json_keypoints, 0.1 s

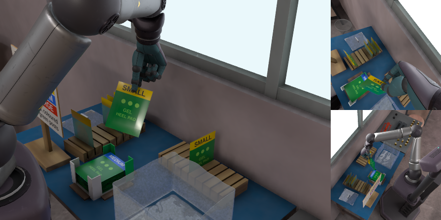R 449 156 259, -43 -18 -89, 68 58 -45, 0, tips 15 39 124, 17 53 126, 6 45 65, -10 42 58, -22 41 52. Base. Camera 51 -711 707, 43 77 -48, 87 -49 1
{"arm": {"points": [500.3, 177.6, 365.7, 442.3, 149.9, 263.8, 455.9, 161.5, 254.9], "thumb": [15.3, 38.6, 124.2], "index": [16.8, 52.9, 125.8], "middle": [6.3, 44.8, 64.8], "ring": [-10.4, 42.1, 57.6], "little": [-21.5, 41.4, 52.2]}, "base": [0.0, 0.0, 0.000]}

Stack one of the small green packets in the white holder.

{"arm": {"points": [463.3, 196.7, 331.1, 394.6, 174.5, 234.7, 410.1, 182.6, 224.0], "thumb": [16.4, 46.0, 122.1], "index": [17.8, 46.6, 123.1], "middle": [6.3, 44.9, 64.9], "ring": [-10.6, 42.3, 57.3], "little": [-20.6, 40.5, 52.8]}, "base": [0.1, 0.0, 0.000]}
